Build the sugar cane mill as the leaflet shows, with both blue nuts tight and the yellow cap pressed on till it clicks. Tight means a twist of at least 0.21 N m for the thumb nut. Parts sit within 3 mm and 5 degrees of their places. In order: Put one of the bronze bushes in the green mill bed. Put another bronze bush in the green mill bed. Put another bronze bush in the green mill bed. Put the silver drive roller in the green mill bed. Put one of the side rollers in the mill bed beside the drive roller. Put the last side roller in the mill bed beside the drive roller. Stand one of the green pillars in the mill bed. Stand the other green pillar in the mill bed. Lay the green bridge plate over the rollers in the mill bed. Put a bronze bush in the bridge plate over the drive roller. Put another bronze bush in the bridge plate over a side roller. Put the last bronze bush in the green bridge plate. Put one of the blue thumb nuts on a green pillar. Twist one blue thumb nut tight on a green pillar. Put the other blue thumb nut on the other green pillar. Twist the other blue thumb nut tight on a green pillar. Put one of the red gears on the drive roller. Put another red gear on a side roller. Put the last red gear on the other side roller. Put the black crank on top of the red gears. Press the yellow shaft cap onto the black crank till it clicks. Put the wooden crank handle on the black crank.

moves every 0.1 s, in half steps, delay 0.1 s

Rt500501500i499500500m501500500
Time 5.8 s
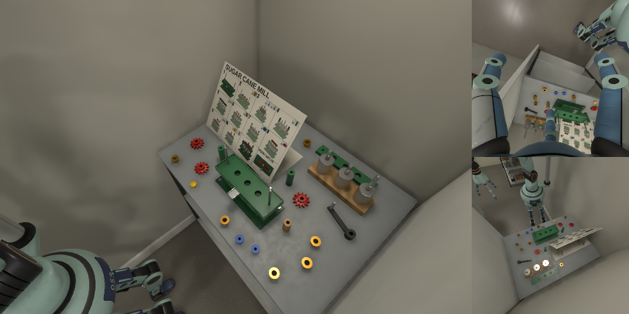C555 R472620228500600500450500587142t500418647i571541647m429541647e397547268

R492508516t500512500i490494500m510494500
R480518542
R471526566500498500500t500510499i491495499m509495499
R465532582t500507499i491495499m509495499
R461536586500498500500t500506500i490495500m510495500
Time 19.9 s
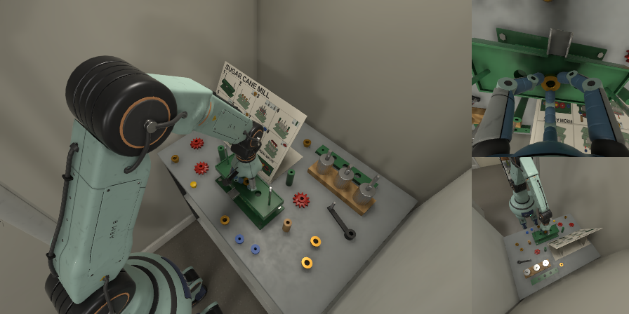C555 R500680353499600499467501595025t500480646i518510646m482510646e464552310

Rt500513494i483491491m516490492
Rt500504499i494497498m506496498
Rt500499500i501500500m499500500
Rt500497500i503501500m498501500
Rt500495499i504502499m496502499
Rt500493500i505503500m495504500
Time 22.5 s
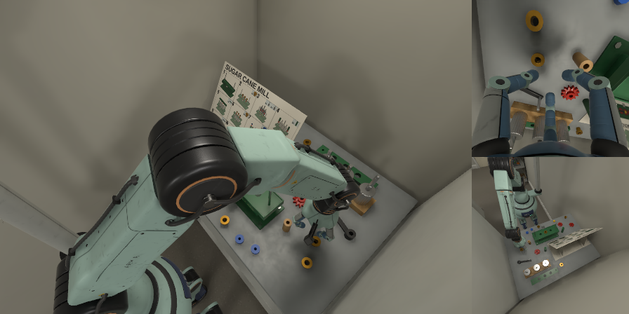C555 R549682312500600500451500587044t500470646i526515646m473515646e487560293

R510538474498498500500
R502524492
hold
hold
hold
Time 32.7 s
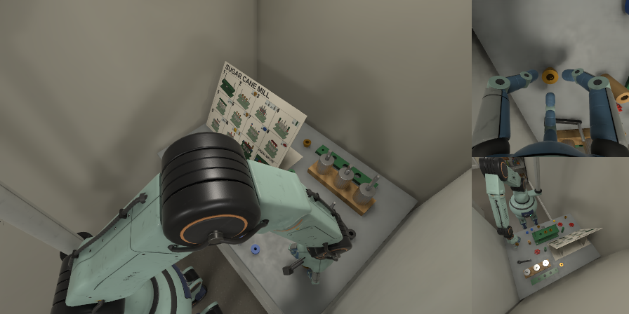C555 R543694291500600500500500600045t500469646i526515647m473515646e491561284

R500528500
hold
R502504500
R500500500
Rt500511500i490494500m510494500
hold
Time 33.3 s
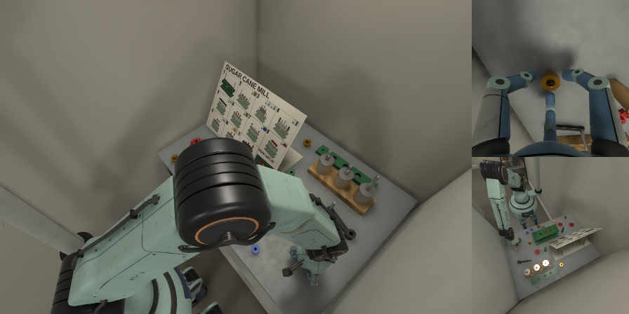C555 R543699291501600500500500600045t500469646i526515647m473515646e494565285

Rt500511500i490494500m510494500
Rt500503499i495497498m504497498
Rt500509495i487492492m512493493
Rt500511493i484491490m514492491
Rm514493493
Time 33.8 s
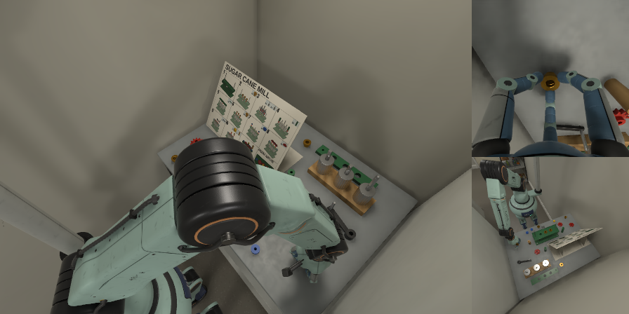C555 R543699291501600500500500600026t500478647i518511647m482510646e494565285

Rt500511495i486492492
R500500500
hold
hold
R500470500
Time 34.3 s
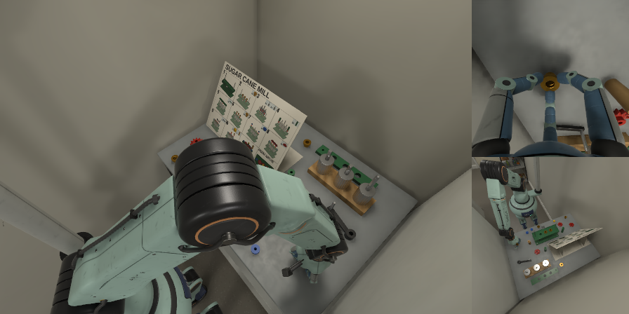C555 R543699291501600500500500600026t500479645i518510646m482510646e494565285

R500436500
R498412502
R498400504t500512495i486490492m514493492
R496396508t500514494i484489491m517491491
R494396512t500515493i481488489m519490489
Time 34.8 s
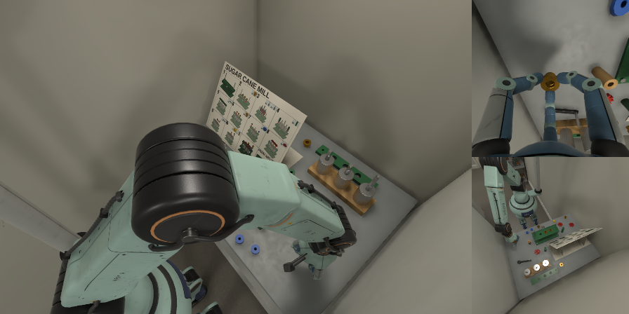C555 R542681292501600500500500600025t500479645i518510646m482510645e484555283

R490398518500502502500t500516492i480488488
R484402526
R474416542
R465430558
R457446572
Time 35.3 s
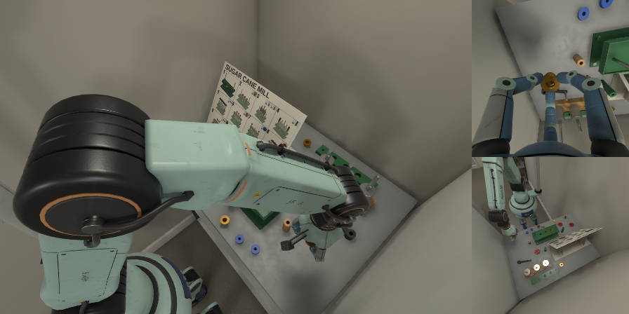C555 R538655298501600500501500600025t500479645i518510646m483510645e468544282

R453460582
R449472587
R447480591
R443488589
R441492585
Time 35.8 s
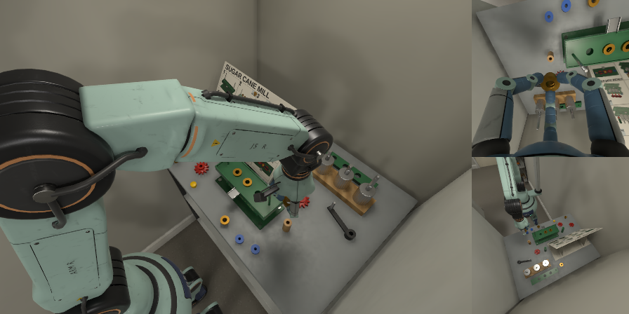C555 R525644320501600499501501600025t500479645i518510646m483510645e457540286

R443504577
R449522567
R461552550500502502500
R472580536
R484596522
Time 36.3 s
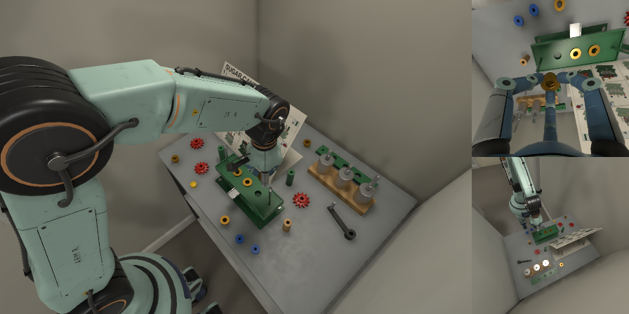C555 R511649340501600498501502600025t500479645i518510646m483510645e455541293

R490600512
R494584504
R498564500t500516493m518488489
R500536500
hold
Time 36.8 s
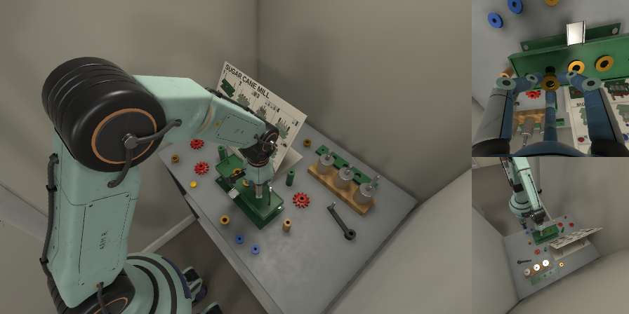C555 R509672343500600499501501600025t500479645i518510646m482510645e464548303

hold
hold
hold
R500504500
R498508498
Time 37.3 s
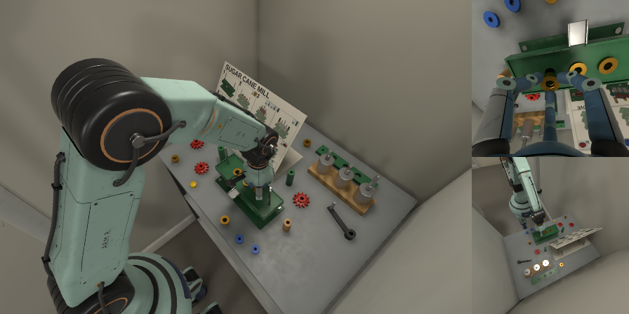C555 R509674343500600499501501600025t500479645i518510645m482509645e464549303

R498510498498500500500
R500510500m519490489
R500510500
R500510500500500502500
R500510500
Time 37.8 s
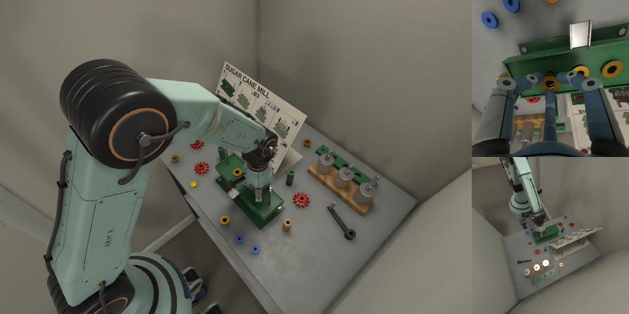C555 R508677343500600498501502600025t500479645i518510645m482510645e465550304

R500510500
R500510500
R500510500
hold
hold
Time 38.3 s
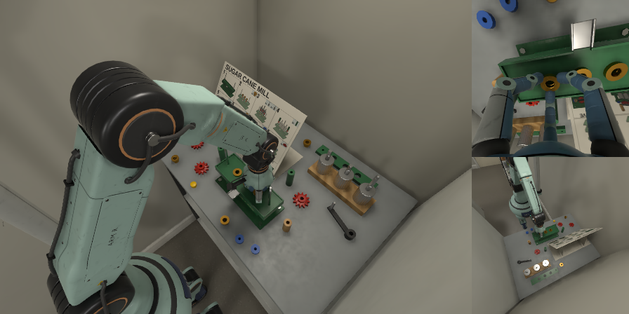C555 R508679343499600498501502600025t500479645i518510645m482510645e467551306

hold
R500500500t500508497i490493495m510494496
Rt500499500i499500500m501500500
Rt500498500i502501500m498501500
Rt500496500i503502500m497502500
Ri503502500m497502500
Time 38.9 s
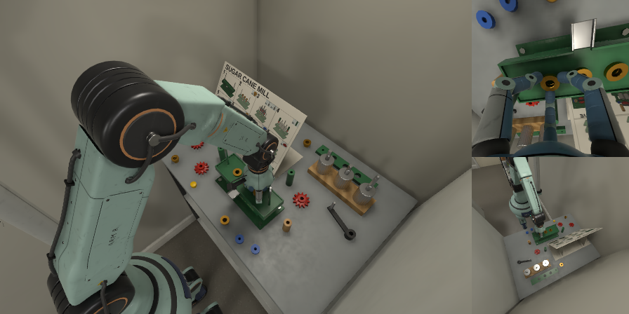C555 R508679343499600498501502600029t500477646i519511646m481510646e467551306

Ri504502500m497502500
Rt500498500i503502500m497502500
Rt500498500
R500484500t500498501i502501501m498502501
R500454500500500498500
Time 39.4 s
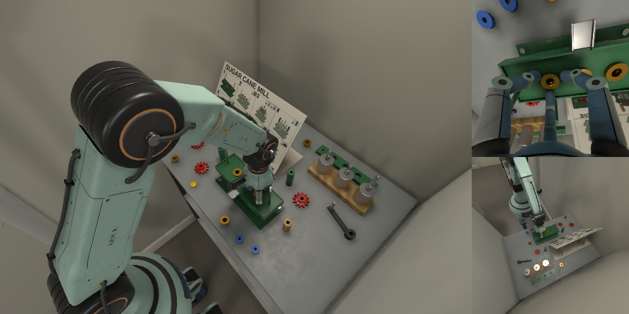C555 R508679343499600498501502600038t500473646i524513646m477513646e467551306

R500424500502502496500i501501500
R502408498t500499500
R508400498502502498500t500506500i495498500m504497500
R516400498502502496500i496498500
R528408494502502496500t500506500i496498500m504497500
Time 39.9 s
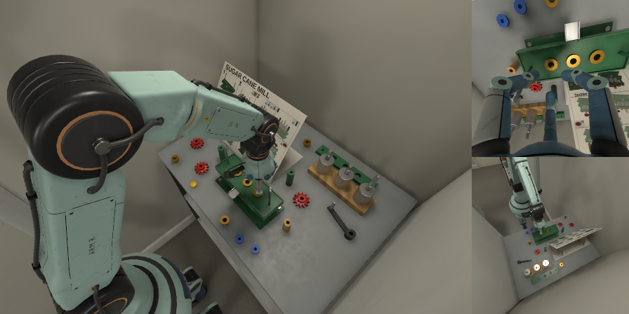C555 R509662343502600499503501600041t500471647i525514646m476514647e458543297

R544430490502502496500t500502499m502499499
R566452489t500507497i491495496m509495496
R586468487500502496500t500503499i498498499m503499499
R598480487502502496500t500505499i494496498m506497498
R602486487502502496500t500507497i491495496m509495496
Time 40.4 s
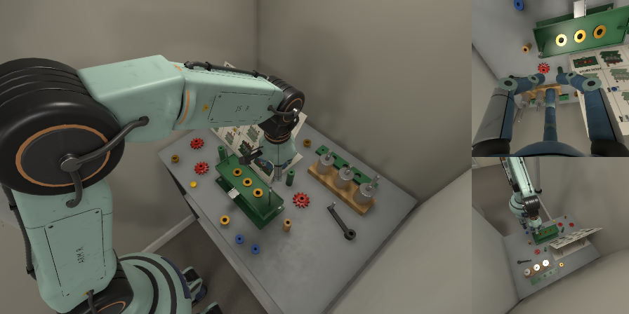C555 R524641340506600501505499600020t500482645i516509644m484509644e458542293

R602492487502502494500t500496501i502502502m497502502
R604494489502502494500
R604498493502504494500
R602504495504504494500t500498501
R602510499504502494500
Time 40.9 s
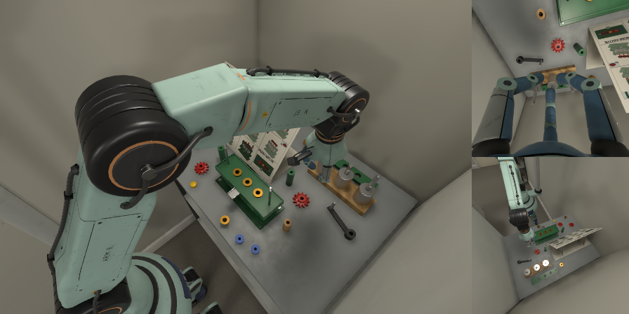C555 R552639337509600503507496600025t500479646i517510646m483510646e474551296

R604514503502502494500i501500500
R602522509502502494500
R600528515504502494500
R594534517504502494500
R588538517502502494500
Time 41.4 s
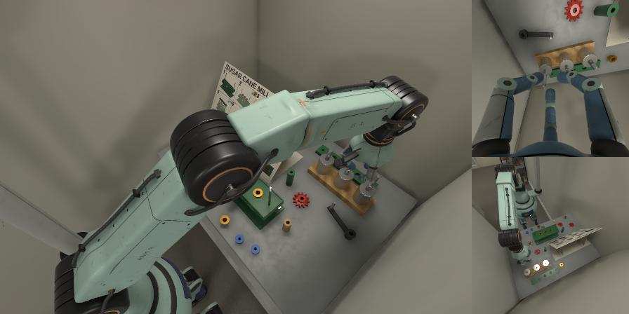C555 R580643338512599506509493599027t500479646i518511646m482511646e493570300

R568540515502502494500
R538540510
R516528504
R504514502
hold
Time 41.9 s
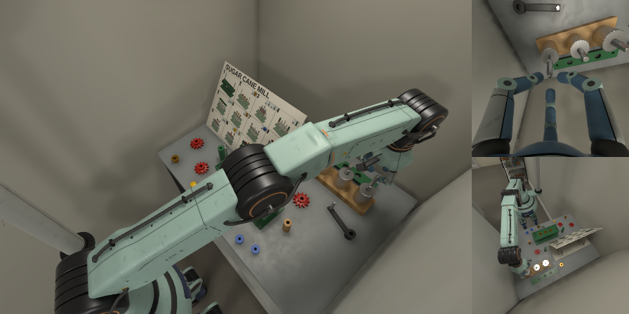C555 R595653341515599506510492599027t500479646i519511646m482511646e505592303

hold
hold
R506522502502500500500
R510544502
R510554502
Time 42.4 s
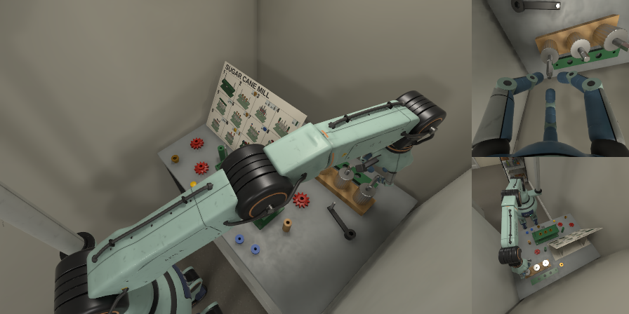C555 R595655341516598507510491599027t500479646i519511646m482511646e505593303

R506550502500502498500
R502550502
R500548500
R500546500
R500538500
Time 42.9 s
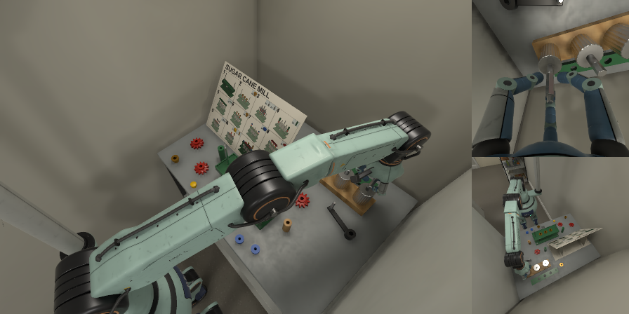C555 R596669342516598507510491599027t500479646i519511646m482511646e507597304

R500524500
hold
hold
Rt500504500i496498500m504498500
hold
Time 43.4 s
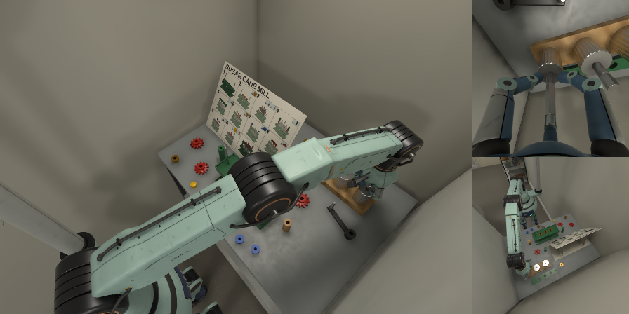C555 R597674342517598507510491599026t500479646i518511646m482511646e507599304

Rt500504500i496498500m504497500
Rt500504500i496498500m504497500
Rt500504500i496498500m504497500
Rt500504500i496497500m504498500
Rt500500501i496497500m504498500
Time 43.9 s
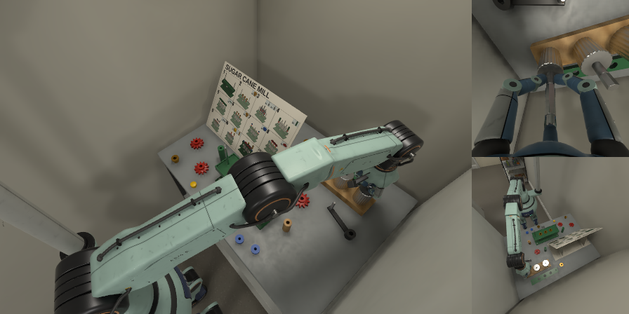C555 R597674342517598507510491599013t500485647i513508647m488507647e507599304

Rt500499500i500500499m505498500
Rt500505497i493496496m506497496
Rt500516492i482490489m516491489
Rt500519490i477487485m520488485
Rt500517491
Ri479487486
hold
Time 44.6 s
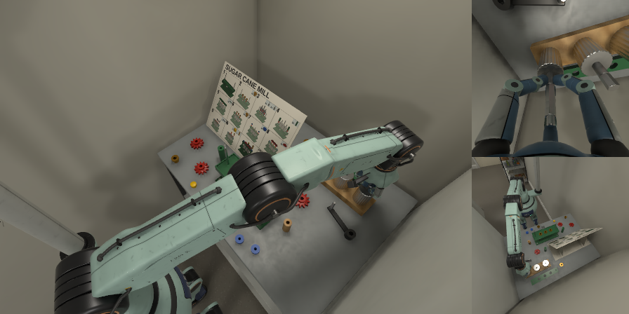C555 R597674342516598507510491599008t500487646i511507646m491506646e507599304

hold
R500484500
R500472500
R500462500t500517490i478486484m521487484
R496456500t500520489i475484482m523486482
R488446500t500522487i473483479m526485479
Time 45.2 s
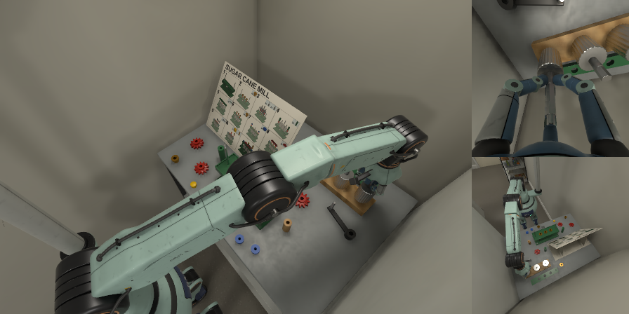C555 R597669342516598507510491599008t500487646i511507646m491505646e507598304

R474440502t500523486i472482477m527484478
R444442503500500502500
R414448505500500504500
R396458505
R390468507498500504500
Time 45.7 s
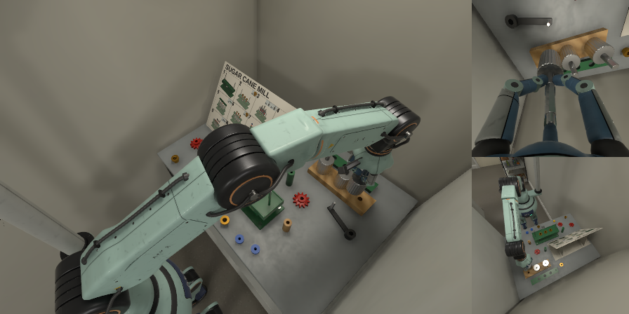C555 R582656343516599508511491599007t500487646i510507646m491505646e498578303

R390474507
R388476509498498504500
R390478509
R390478509498500504500
R388478511
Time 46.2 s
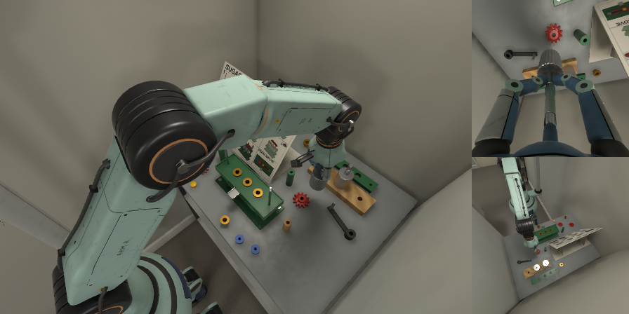C555 R552650345514599507510492599007t500487646i510507646m491505646e478555300

R390480513498500504500
R390482515498500506500
R390482517
R390482517
R392484519498500504500
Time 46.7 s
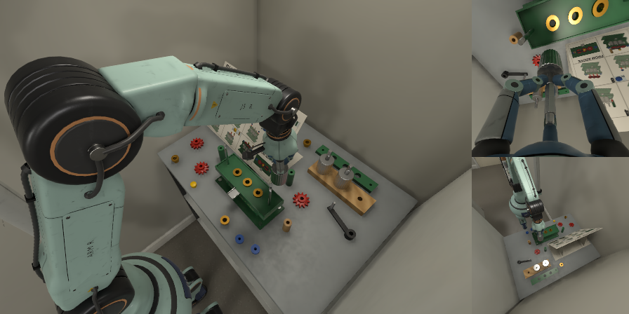C555 R522646349512599505510493599007t500487646i510507646m491505646e459543296

R398490521i473481477
R412500519500500504500
R446512513
R476522506
R494518504500498502500
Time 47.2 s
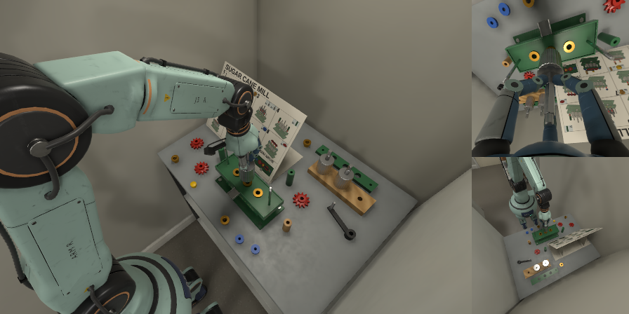C555 R500647353510599505511494599007t500487646i511506646m491505646e448539293

hold
R500496498
hold
hold
hold
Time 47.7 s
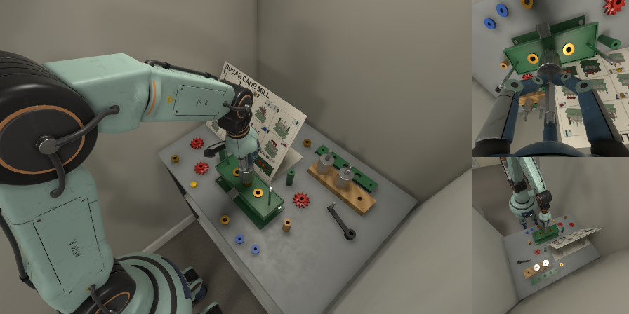C555 R500649353509599505510494599007t500487646i511506646m491505646e449539294

R500498500
R500504500500498500500
R500506500500496500500
R500506502500496500500
R500506502
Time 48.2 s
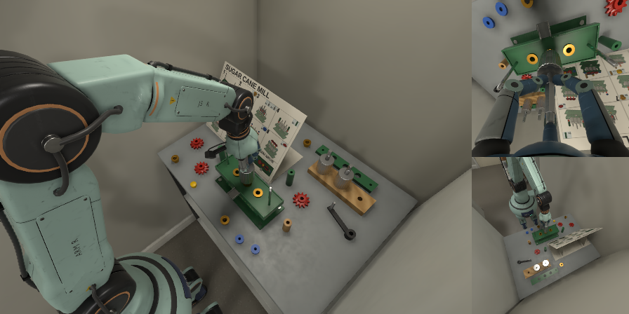C555 R500651353509599505508494599007t500487646i511506646m491505646e449539295

R500508500500498500500
R500508498i473481477m526485479
R500506498
R500506500
R500506500
